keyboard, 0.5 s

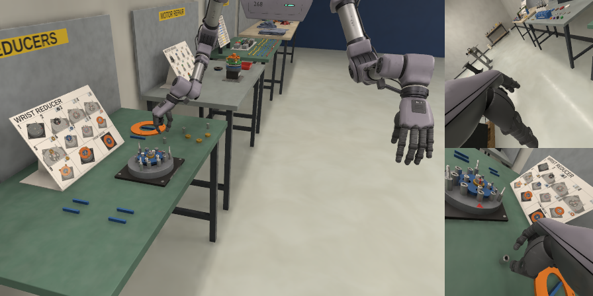R -260 625 1377, 0 100 0, -86 0 -50, 11, tips 15 28 124, 22 65 125, 5 44 74, -11 40 66, -27 37 59. L 488 392 776, 0 100 0, 25 0 97, 96, tips 15 12 123, 26 -105 124, 5 -106 125, -16 -106 122, -40 -102 103. Base. Camera 692, 1 46 89, 100 -3 0

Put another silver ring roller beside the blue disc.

R> d1 f11
